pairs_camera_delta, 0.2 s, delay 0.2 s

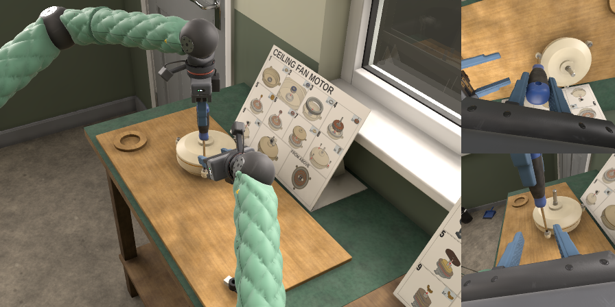R -41 7 1288, -43 -15 89, 88 -29 38, 52. L -70 -92 1315, 0 80 60, -6 -59 80, 32. Base. Camera 936, 0 -80 -60

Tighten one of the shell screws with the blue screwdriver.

R: position x=+0 y=+0 z=+0 | L: position x=-1 y=+2 z=+2 rotation rx=-0.3 ry=+14.0 rz=+10.4 grip=-9 | base forward=+0 left=+0 turn_left=+0.0
